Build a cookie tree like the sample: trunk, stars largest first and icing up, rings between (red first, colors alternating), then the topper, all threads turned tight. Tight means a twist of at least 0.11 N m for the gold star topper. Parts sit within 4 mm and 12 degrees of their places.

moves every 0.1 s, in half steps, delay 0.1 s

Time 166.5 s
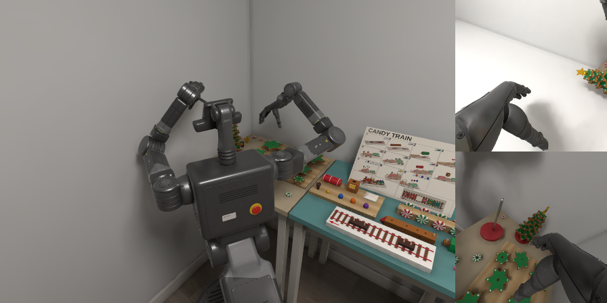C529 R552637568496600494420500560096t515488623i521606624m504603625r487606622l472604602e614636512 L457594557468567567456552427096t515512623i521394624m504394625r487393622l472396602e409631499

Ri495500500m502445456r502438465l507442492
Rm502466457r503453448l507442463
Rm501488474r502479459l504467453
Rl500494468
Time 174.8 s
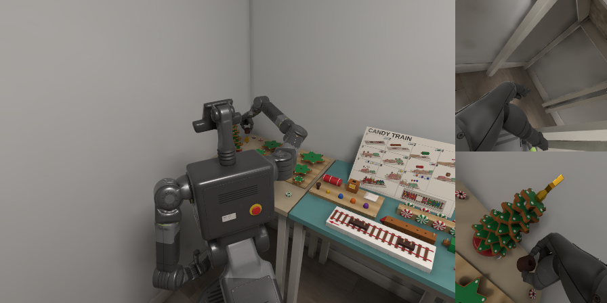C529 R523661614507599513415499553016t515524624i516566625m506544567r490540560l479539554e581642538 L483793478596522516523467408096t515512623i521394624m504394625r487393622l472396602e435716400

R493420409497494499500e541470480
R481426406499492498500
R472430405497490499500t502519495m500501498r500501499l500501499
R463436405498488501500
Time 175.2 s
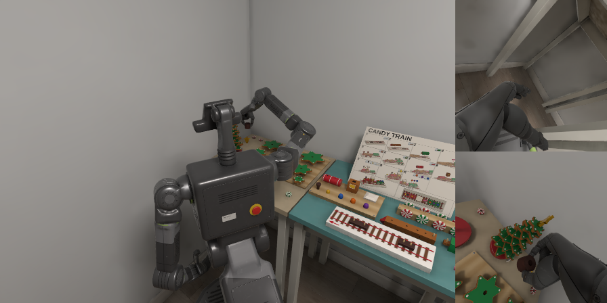C529 R522648598507599513413500549016t515524624i516566625m506544564r490541557l479540552e587638535 L483793478596522516523467408096t515512623i521394624m504394625r487393622l472396602e435716401

R455440406498486501500
R444450406498482501500r499501499l500501499
R432454408498478501500
R427464412497476499500
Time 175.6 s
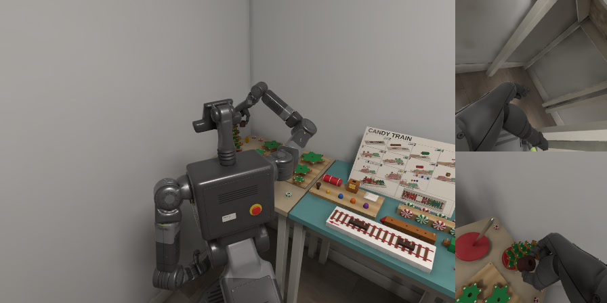C529 R513638580505599514408500540016t515524624i516566625m506545563r490542556l478542551e588634535 L483793478596522516523467408096t515512623i521394624m504394625r487393622l472396602e435716401

R421468414499476498500e461476517
R424476420498476501500
R429484426498478501500
R446500445498482501500
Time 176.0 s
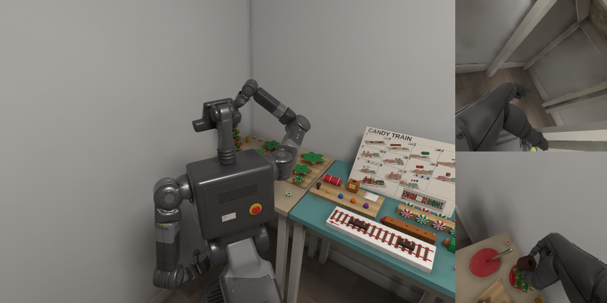C529 R498632564504599514403500525016t515524624i516566625m506545563r490542556l478542551e581630538 L483793478596522516523467408096t515512623i521394624m504394625r487393622l472396602e435715401

R466506467500488500500
R483508486
hold
hold
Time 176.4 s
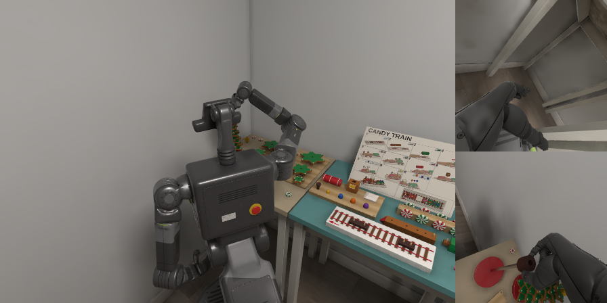C529 R492633558503599514402500518016t515524624i516566625m506545563r490542556l478542551e576630540 L483793478596522516523467408096t515512623i521394624m504394625r487393622l472396602e435715401

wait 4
R501500502
hold
hold
hold
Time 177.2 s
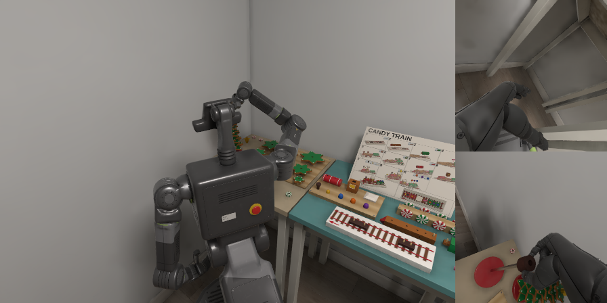C529 R492633558503599514402500518016t515524624i516566625m506545563r490542556l478542551e576631540 L483793478596522516523467408096t515512623i521394624m504394625r487393622l472396602e435715401

R496500502t503517496i502483495r500501500
R494502502t502513497i501486496
R494510502t502511498i501488497
R496516502t501509499i501490498
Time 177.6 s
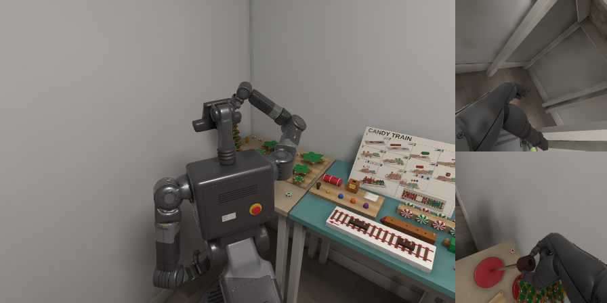C529 R492634558502599514402500518017t516524624i515566625m506545563r490543556l478542551e576631540 L483793478596522516523467408096t515512623i521394624m504394625r487393622l472396602e435715401

R498522501t500508498i501491498
R500524500t500508499i501492499
R500526500t500507499i501493499
R497526499498500501500m500500501l501499501
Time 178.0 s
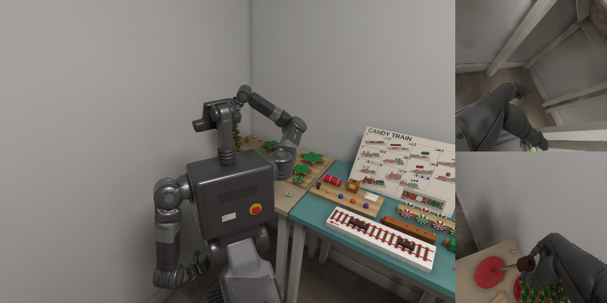C529 R492638558503599514402500518018t516523624i515567626m506545563r490543556l478542551e577633540 L483793478596522516523467408096t515512623i521394624m504394625r487393622l472396602e435715401

R498520501494500501500t500506499i501493498r500500501
R499510503488500503500m500500502r500499501
R500504504480500504500r500499501l500500501
R498504505472500506500t499506499i501494499l500500501
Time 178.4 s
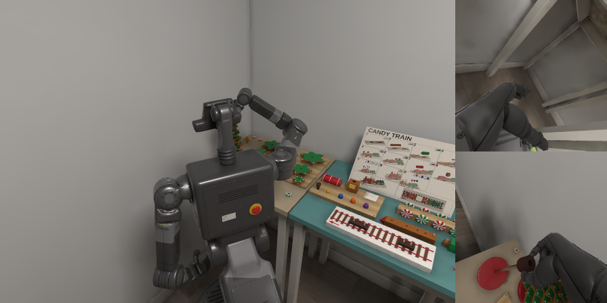C529 R492642558501600507402500518018t516523624i515567625m506544564r490542557l478541552e578636539 L483793478596522516523467408096t515512623i521394624m504394625r487393622l472396602e435715401

R499506507466500506500
R499506507463500505500m500500501r500500501
R501508506463500505500t501506499l501500501
R501506506466500506500
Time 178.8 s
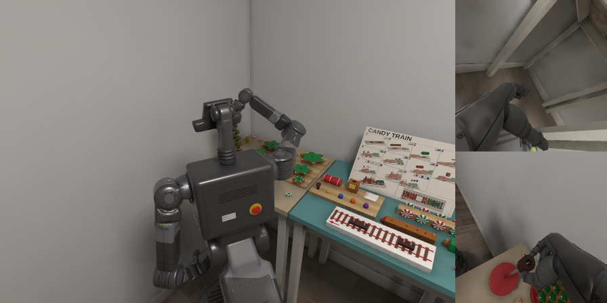C529 R492643559497598483402500518017t515523624i515567626m506544565r490542558l478541553e576639540 L483793478596522516523467408096t515512623i521394624m504394625r487393622l472396602e435715401

R500506504466500506500m500500501
R500508504469500505500
R499508503476500504500e498510501
R498514501486500502500e502510499
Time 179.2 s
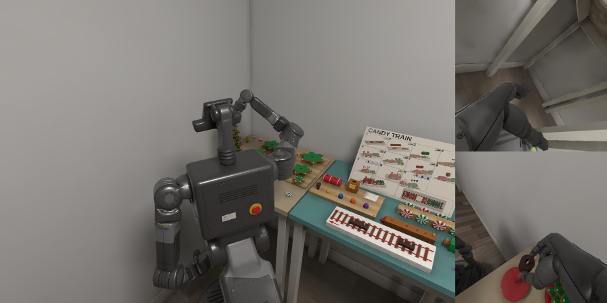C529 R492645559493593463402500518017t515523624i515567626m506544566r490542559l479541553e575642541 L483793478596522516523467408096t515512623i521394624m504394625r487393622l472396602e435715401

R498534501494500501500e509518496
R497560499e517528493
R499584498e523542488
R499598498e521552484
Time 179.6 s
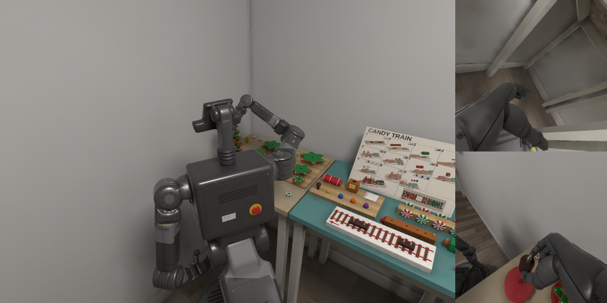C529 R492653559493591460402500518017t515523624i515566626m506544566r490542559l479541553e576644540 L483793478596522516523467409096t515512623i521394624m504394625r487393622l472396602e435716401

R499604498e521550482
R499604498e519546483
R497604499500500500500e517544484
R497602499
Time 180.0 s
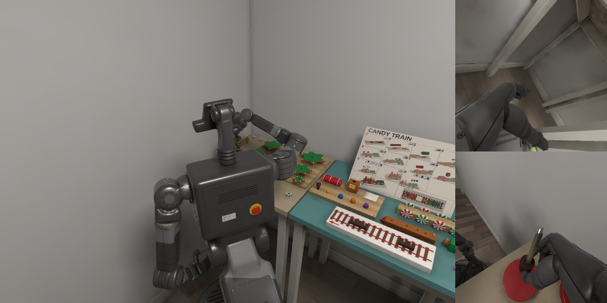C529 R492673559493591460402500518017t515523624i515567626m506544566r490542559l479541553e580654537 L483793478596522516523467408096t515512623i521394624m504394625r487393622l472396602e435716401

R497588499
R499570498
R499546498
R499528498
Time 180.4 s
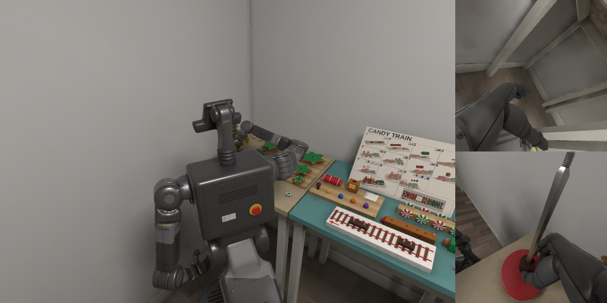C529 R492689559493591460402500518017t515523624i515566626m506544566r490542559l479541553e582661534 L483793478596522516523467408096t515512623i521394624m504394625r487393622l472396602e435716400

R497512499
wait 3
R499500498t500503499i500497499
Rt501500500i500499500
Rt500499500i500501500
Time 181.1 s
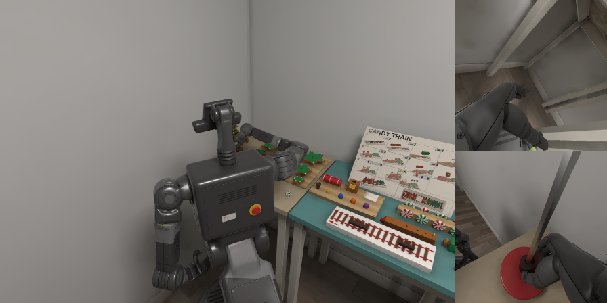C529 R492692559493591460402500518018t515523624i515567626m506544566r490542559l479541553e582663534 L483793478596522516523467408096t515512623i521394624m504394625r487393622l472396602e435716400

R497494499t500498500i500502500
R497482499t500498500i500502500
R500466500t500497500i500503500
R504452500500504500500t500492500i500510500m500500502r500500502l500499502
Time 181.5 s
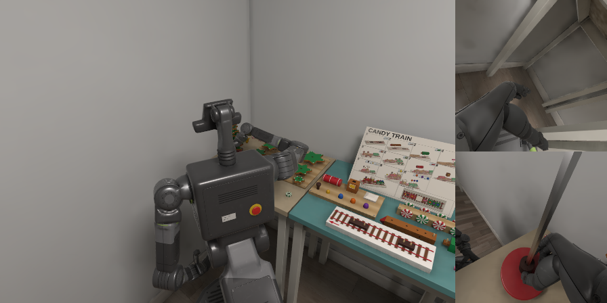C529 R492689559493591460402500518022t514520624i515570626m506544566r490542559l479541553e582662534 L483793478596522516523467408096t515512623i521394624m504394625r487393622l472396602e435716400

R512448503500510500500t500488500i500514500r500500503
R527452506500522500500t500484500i500517500m500500506r500501503
R542460510500532500500t500483500i500517500r500500502l500500502
R551468513500538500500t501483500i500517500m500499505r500500502
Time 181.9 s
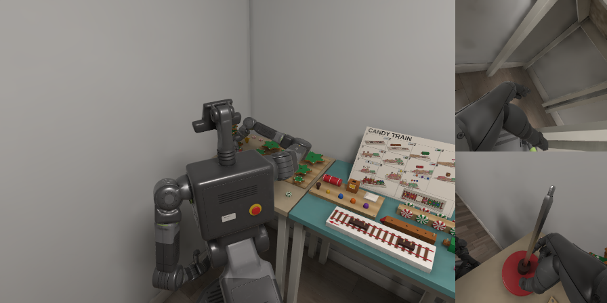C529 R496680560487591462405500531048t514503624i515589626m506544571r490543562l478540555e588658532 L483793478596522516523467408096t515512623i521394624m504394625r487393622l472396602e435716400

R553474512500542500500t501484499i501516498r500500502l500500502e567472462
R556476513500544500500i501511498m500500502r500500502l500500502
R558478512500542500500
R562482512498542501500t500499500r500499501
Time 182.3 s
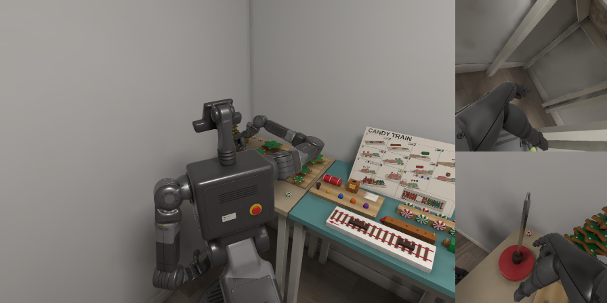C529 R506676563478591466416500554071t515488623i516605624m506543574r490542564l478540558e597654526 L483793478596522516523467408096t515512623i521394624m504394625r487393622l472396602e435716401

R566484511500542500500l501500501
R571486508500544500500r500499501
R578488508500544500500r500499501
R582490508499542498500l500499501
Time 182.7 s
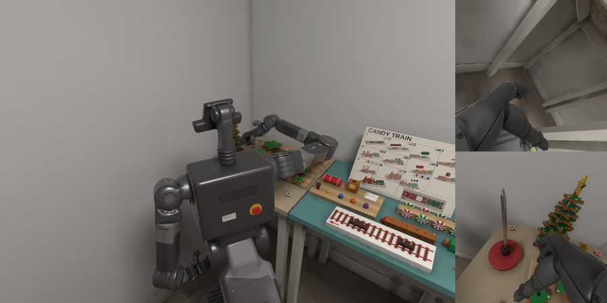C529 R519673565469591474435499576072t515488623i516605624m506544574r490541565l479540559e610649516 L483793478596522516523467408096t515512623i521394624m504394625r487393622l472396602e435716401

R586492508499542498500r500499501
R590494507500542500500
R596498506500542500500
R597500504500542500500
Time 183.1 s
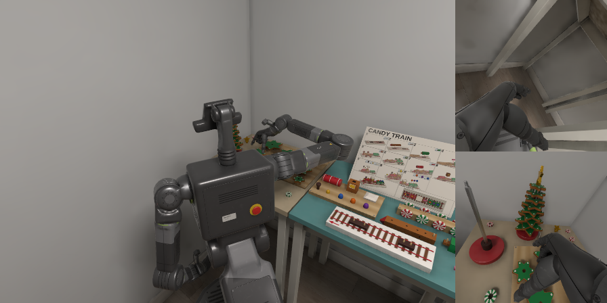C529 R537672566462591484459499591072t515488623i516605624m506544574r490540566l478539560e620640501 L483793478596522516523467408096t515512623i521394624m504394625r487393622l472396602e435716401

R598502505499542498500
R597506504499542498500e522452421
R600508505499544498500e516458426
R602510504500544500500
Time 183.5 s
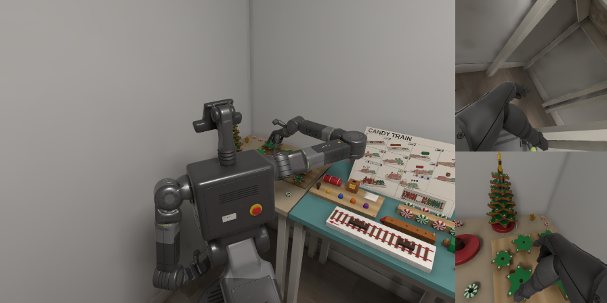C529 R559673568459591496491500600072t515488623i516605624m506544574r490540566l478539560e627628481 L483793478596522516523467408096t515512623i521394624m504394625r487393622l472396602e435716401

R602512504500542500500
R602516504499542498500
R602518504499542498500
R602520504499542498500
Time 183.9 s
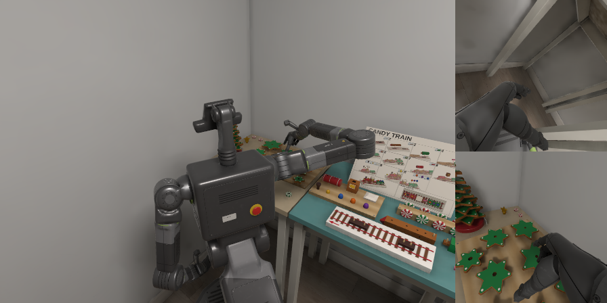C529 R579676568460591508520500598072t515488623i516605624m506544574r490540566l478539560e627620470 L483793478596522516523467408096t515512623i521394624m504394625r487393622l472396602e435716401

R604520503500544500500
R602522504500544500500
R603522506499542498500e499494483
R599526507499540498500e502502488
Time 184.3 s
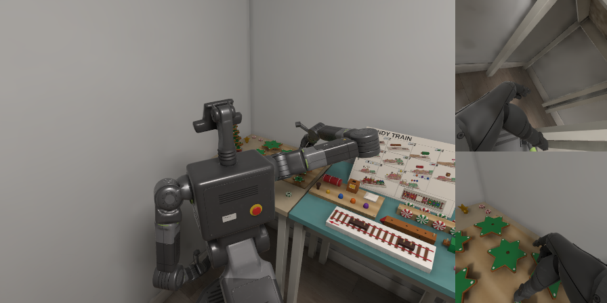C529 R598680569463591518544500590072t515488623i516605624m506544574r490540566l478539560e627617466 L483793478596522516523467408096t515512623i521394624m504394625r487393622l472396602e435716401

R593528508500538500500
R568530506500530500500
R541524504501520497500
R514514503
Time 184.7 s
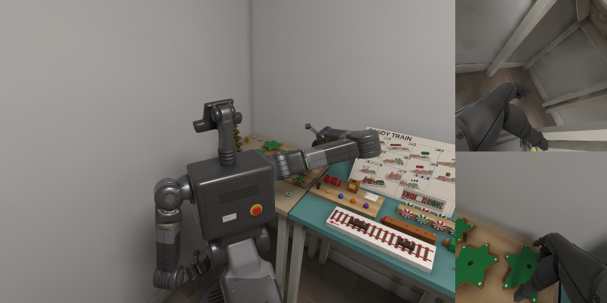C529 R614686570468591526563501578072t515488623i516605624m506544574r490540566l478539560e627617465 L483793478596522516523467408096t515512623i521394624m504394625r487393622l472396602e435716401

R503504501
R498500501500500500500
hold
R498498501
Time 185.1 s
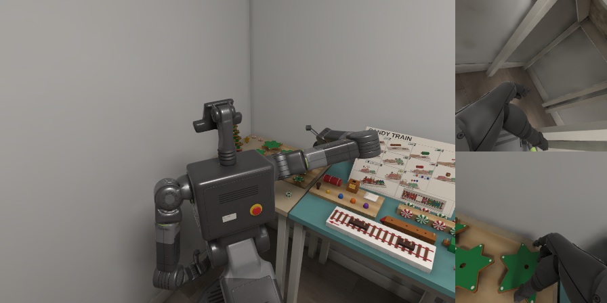C529 R616687570469591527565500576072t515488623i516605624m506544574r490540566l478539560e627618465 L483793478596522516523467408096t515512623i521394624m504394625r487393622l472396602e435716401

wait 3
R496498502
hold
hold
R496508502
R496520502
R496530502
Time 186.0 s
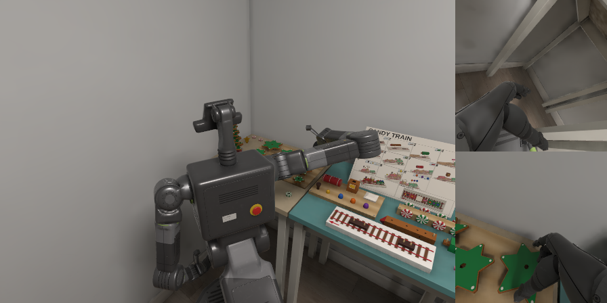C529 R616688570469591527565500576072t515488623i516605624m506544574r490540566l478539560e627619466 L483793478596522516523467408096t515512623i521394624m504394625r487393622l472396602e435716401

R498532501
R498524501
R498514501
R496504502
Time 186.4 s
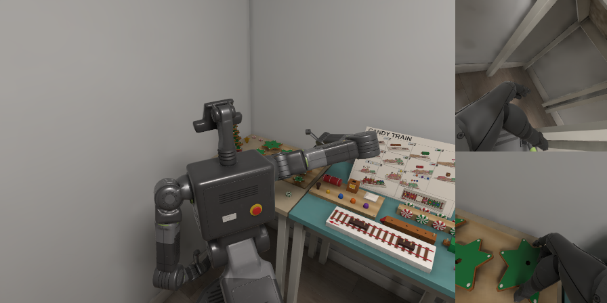C529 R616694570469591527565500576072t515488623i516605624m506544574r490540566l478539560e627620467 L483793478596522516523467408096t515512623i521394624m504394625r487393622l472396602e435716401

hold
hold
hold
Rt500505501i499495501
Rt500511501i499489501
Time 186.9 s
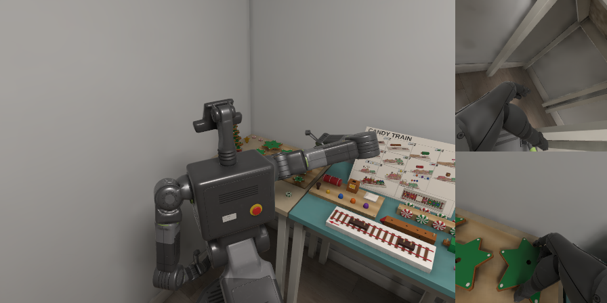C529 R615694570469591527565500576072t515488623i516605624m506544574r490540566l478539560e627620468 L483793478596522516523467408096t515512623i521394624m504394625r487393622l472396602e435716401

Rt500508501i500494501
Rt499506502i500498501
Rt500513503i501490503m500500497r500500497l500500498
Rt500522503i500479503l501500497
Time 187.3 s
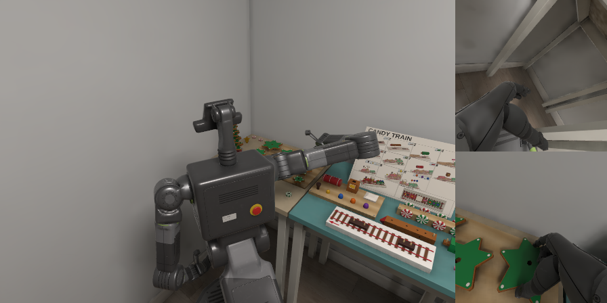C529 R615694570469591527565500576064t515493624i515600625m506544574r490540566l478539560e627620467 L483793478596522516523467408096t515512623i521394624m504394625r487393622l472396602e435716401

R498500501t501523502i501477503m500500497r500500497
Rt500522502m500500497r500500497l501501497
R498492501m500500497r500500497
R498478501m500500497r500500497l500500498
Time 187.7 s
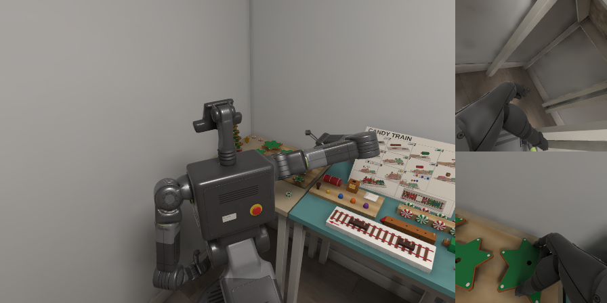C529 R616694570469591527565500576062t515495625i515598626m506544571r490540563l479539556e627620468 L483793478596522516523467408096t515512623i521394624m504394625r487393622l472396602e435716401

R492460501m500500497r500500497l500500498
R481446502500498500500
R461434500500494500500m500500497r500501497l500501498
R436426497500490500500
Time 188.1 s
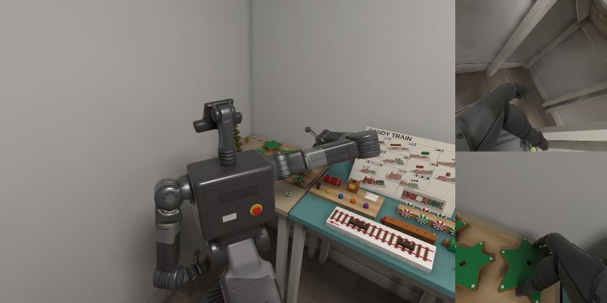C529 R614687570469591526564500576061t515495625i516598626m506544567r490540559l479540553e627617465 L483793478596522516523467408096t515512623i521394624m504394625r487393622l472396602e435716401

R411422497499486498500t502522503m500500497l500501498
R400424495499484498500
R398426496498484501500t502522502m500501498r499501499l500501499e502508510
R399428494498482501500
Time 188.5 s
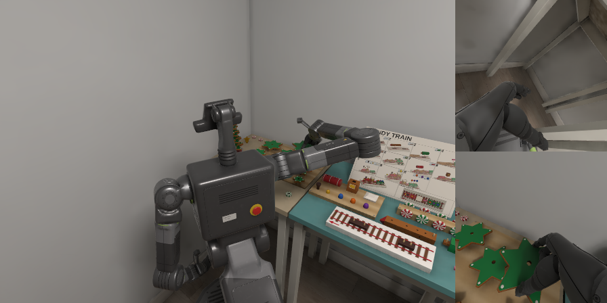C529 R597672569468592523557499582061t515495625i516598626m506544563r490541557l478541551e627616465 L483793478596522516523467408096t515512623i521394624m504394625r487393622l472396602e435716401

R396430491500480500500
R397434488500478500500i500478503r500502499
R391436486501476502500
R391438484501472502500
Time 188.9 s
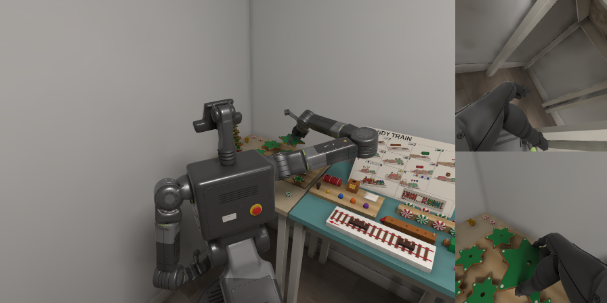C529 R578659567465592519546500589062t516495625i515599626m506545563r490543556l478542551e627620471 L483793478596522516523467408096t515512623i521394624m504394625r487393622l472396602e435716401

R389444480501470502500
R388446479499468503500
R388448479499468503500
R387446481498468501500
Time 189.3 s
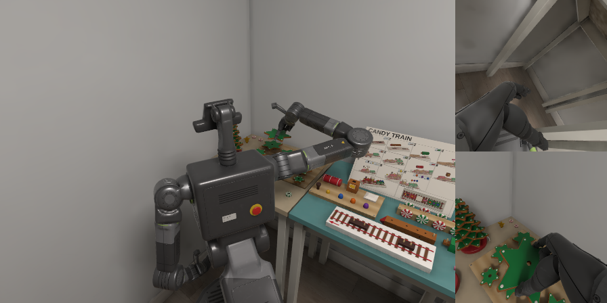C529 R559649563461591513530500595062t516495625i515598626m506545563r490543556l478542551e626625481 L483793478596522516523467408096t515512623i521394624m504394625r487393622l472396602e435716401

R387450486500470500500e430602661
R383454487501470502500e404578657
R380458489500468500500t500522502
R376466490500466500500
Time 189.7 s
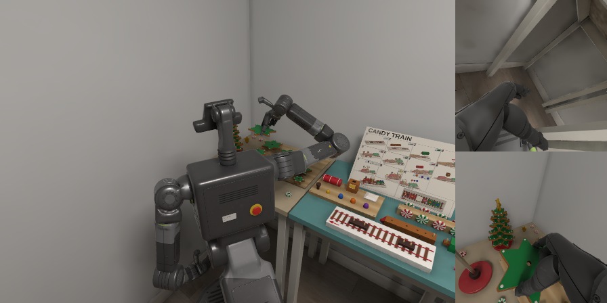C529 R538640560459591504510500600062t516495625i515598626m506545563r490543556l478542551e614643510 L483793478596522516523467409096t515512623i521394624m504394625r487393622l472396602e435716401

R376476495499466498500
R376486499500466500500
R379494502500466500500
R382502503500466500500
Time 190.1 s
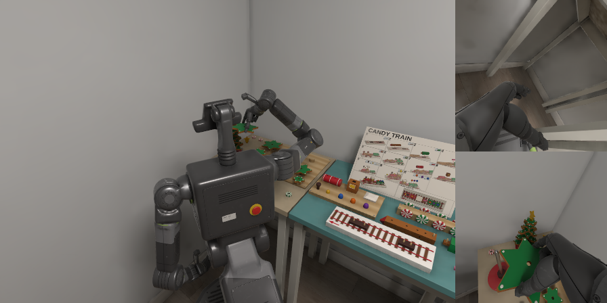C529 R511635558460591493484500599062t516494625i515598626m506545563r490543556l478542551e588646534 L483793478596522516523467408096t515512623i521394624m504394625r487393622l472396602e435716401

R401508504500472500500
R431514502500480500500
R463512501501490502500t499523502
hold
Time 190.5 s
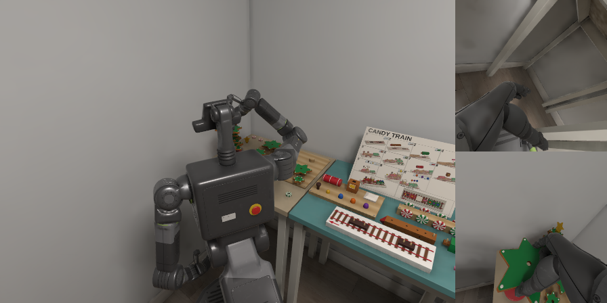C529 R494636558462591486468501595062t516494625i515598626m506545563r490543556l478542551e578646539 L483793478596522516523467408096t515512623i521394624m504394625r487393622l472396602e435716401

hold
hold
hold
hold
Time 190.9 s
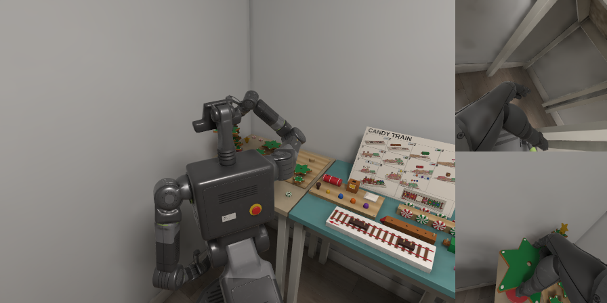C529 R493637558461591486466500594062t514494625i515598626m506545563r490543556l478542551e577647539 L483793478596522516523467408096t515512623i521394624m504394625r487393622l472396602e435716401

hold
R500500500
hold
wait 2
R495498498504500489500
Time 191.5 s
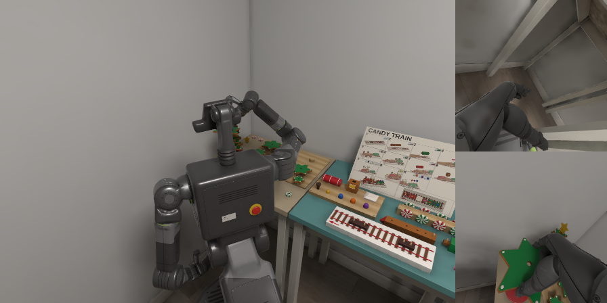C529 R493637558461591486466500594062t514494625i515598626m506545563r490543556l478542551e578647539 L483793478596522516523467408096t515512623i521394624m504394625r487393622l472396602e435716401

R492498497506500484500
R490506498507500486500
R493516499
R498524501t502523503
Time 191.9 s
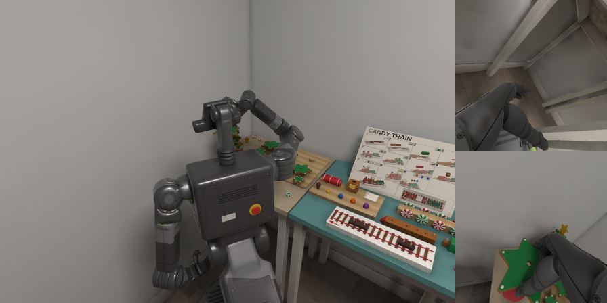C529 R492638558469594489466499594062t514494625i515598626m506545563r490543556l478542551e575645540 L482793478596522516523467408096t515512623i521394624m504394625r487393622l472396602e435716401

R500526500
R500532500
R500540500
R498562501
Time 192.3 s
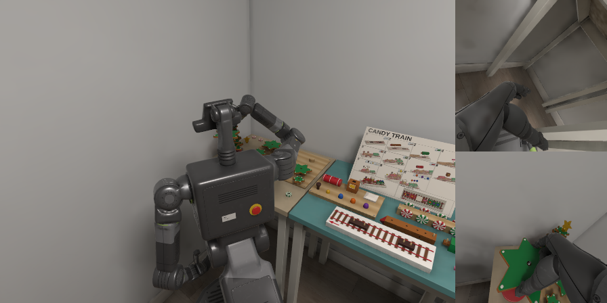C529 R492644558469594490466499594062t515494625i515598626m506545563r490543556l478542551e577648539 L483793478596522516523467408096t515512623i521394624m504394625r487393622l472396602e435716401

R498586501
R497602499
R500608500e537550469
R500610500e536548467
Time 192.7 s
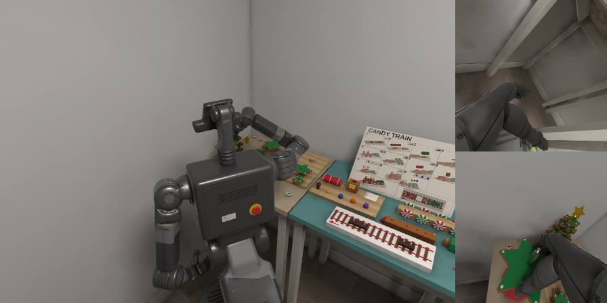C529 R492661558469594490466499594062t515494625i515598626m506545563r490543556l478542551e581657535 L483793478596522516523467408096t515512623i521394624m504394625r487393622l472396602e435716401

R500608500e531546467
R497596499e524540470
R498582501t500523502
R498554501
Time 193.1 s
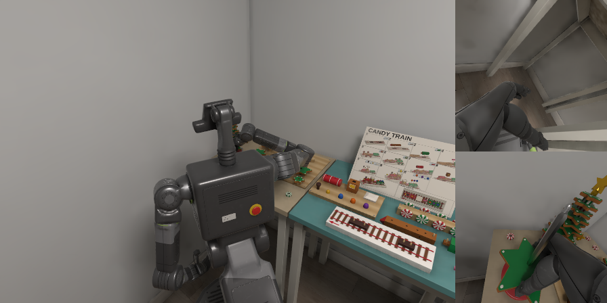C529 R492683558469594489466499594062t515494625i515598626m506545563r490543556l478542551e588667528 L483793478596522516523467408096t515512623i521394624m504394625r487393622l472396602e435716400

R500534500
R498512501
hold
R498498501
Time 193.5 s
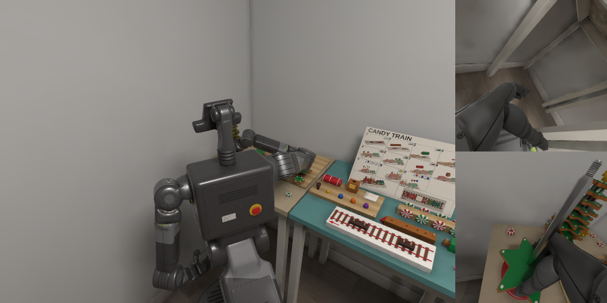C529 R492688558469594490466499594062t515494625i515598626m506545563r490543556l478542551e589669526 L483793478596522516523467408096t515512623i521394624m504394625r487393622l472396602e435716400

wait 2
R497500499t500511502i501489502
Rt501500500i500499500
Rt500499500i500501500
R498496501t500499500i500501500
R500482500t500499500i500502500
R501468502
